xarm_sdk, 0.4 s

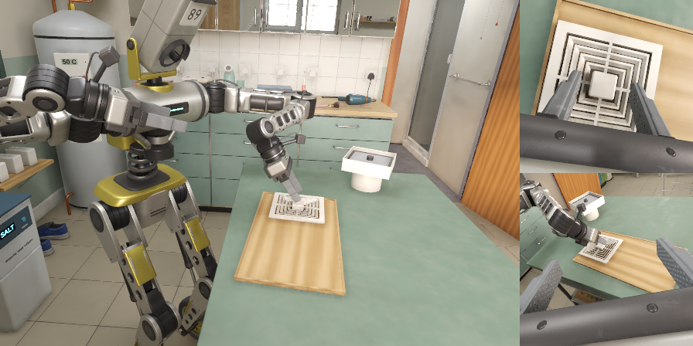R 350 -184 1163, 38 87 -31, 92 -40 0, 110. L 430 178 900, 47 28 -84, 50 -87 0, 56. Base. Camera 897 -596 1334, -57 73 -39, 78 63 4
right.set_servo_cartesian([349.8, -183.6, 1162.8, 179.6, -71.8, 67.1])
right.set_gripper_position(850)
left.set_servo_cartesian([430.2, 178.5, 900.3, -179.7, -33.2, 29.8])
left.set_gripper_position(434)
base.move(0.0, 0.0, 0.0)

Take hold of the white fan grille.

right.set_servo_cartesian([350.1, -183.2, 1162.8, 179.6, -71.8, 67.1])
left.set_servo_cartesian([435.7, 182.8, 876.3, -179.7, -33.2, 29.8])
